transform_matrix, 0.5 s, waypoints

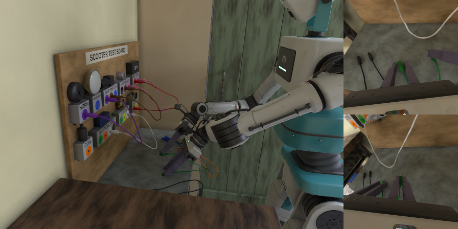R 565 -97 791, 53 53 -66, 27 -84 -46, 12. L 527 5 760, 63 16 -76, 24 -97 0, 30. Base. Camera 372 908 1320, 15 -93 -33, -98 -17 3
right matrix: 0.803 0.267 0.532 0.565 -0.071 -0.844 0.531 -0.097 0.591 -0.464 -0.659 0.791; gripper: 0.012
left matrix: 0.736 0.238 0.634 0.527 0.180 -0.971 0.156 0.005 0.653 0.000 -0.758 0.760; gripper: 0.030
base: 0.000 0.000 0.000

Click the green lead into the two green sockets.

right matrix: 0.803 0.267 0.532 0.565 -0.071 -0.844 0.531 -0.097 0.591 -0.465 -0.659 0.791; gripper: 0.000
left matrix: 0.736 0.237 0.634 0.526 0.180 -0.971 0.155 0.005 0.653 0.000 -0.757 0.757; gripper: 0.000
